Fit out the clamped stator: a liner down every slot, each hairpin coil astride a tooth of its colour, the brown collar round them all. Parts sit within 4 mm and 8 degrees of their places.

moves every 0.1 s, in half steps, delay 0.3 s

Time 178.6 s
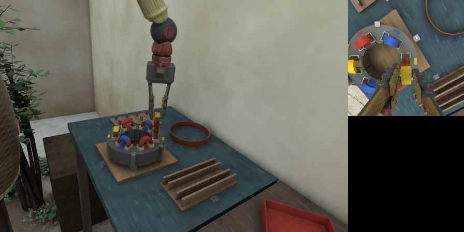C525 R495580427500600500600500508025e435428398

hold
R499496496
hold
hold
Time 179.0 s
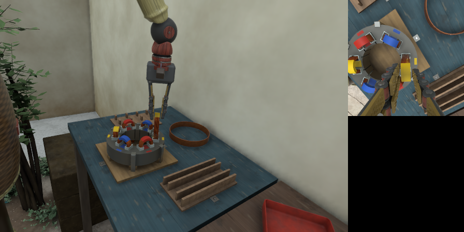C525 R495580427500600500600500508025e435428398

hold
R497484499
R497472499
R497470499
R497478499500500500475
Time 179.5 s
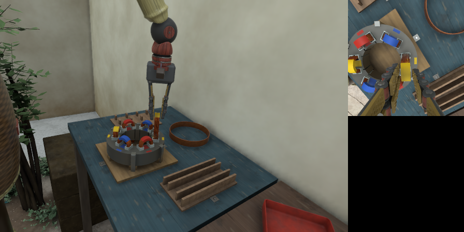C525 R495580427500600500600500508025e435428398

R496488499
R496494499
R493498498502500499500
R493498498
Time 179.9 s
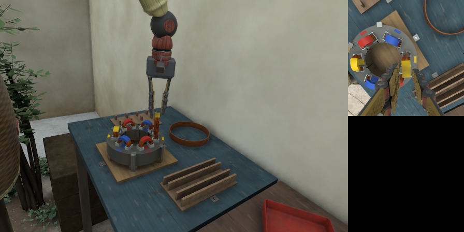C525 R494575427500600500600500508025e434425397

hold
hold
hold
R499502498
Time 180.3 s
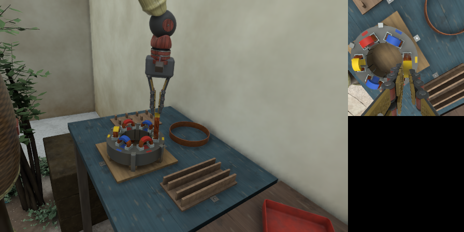C525 R494575427501600500600499509006e433424396

R497510497
R496520495
R498524494
R497534492
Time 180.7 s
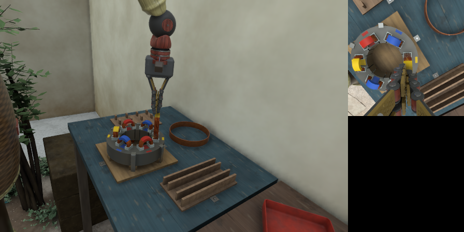C525 R494576427501600500600499509000e433424397

R495540493
R496540495
R496538499
R496540499
